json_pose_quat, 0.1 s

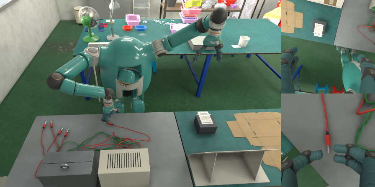R 296 -176 57, -4 -7 -100, 84 -54 0, 19, tips 0 -18 129, 12 18 131, -12 17 131. L 397 382 522, 0 0 -100, 0 -100 0, 126, tips 0 75 145, 12 -74 147, -12 -74 147. Base. Camera 1204 -163 1052, -74 17 -65, 21 98 2
{"right": {"position": [0.296, -0.176, 0.057], "rotation": [0.022, 0.877, 0.479, -0.037], "gripper": 0.019, "thumb": [0.000, -0.018, 0.129], "index": [0.012, 0.018, 0.131], "middle": [-0.012, 0.017, 0.131]}, "left": {"position": [0.397, 0.382, 0.522], "rotation": [0.000, 1.000, 0.000, 0.001], "gripper": 0.126, "thumb": [0.000, 0.075, 0.145], "index": [0.012, -0.074, 0.147], "middle": [-0.012, -0.074, 0.147]}, "base": [0.000, 0.000, 0.000]}

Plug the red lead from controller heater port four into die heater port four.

{"right": {"position": [0.303, -0.167, 0.027], "thumb": [0.000, -0.019, 0.129], "index": [0.012, 0.017, 0.130]}}
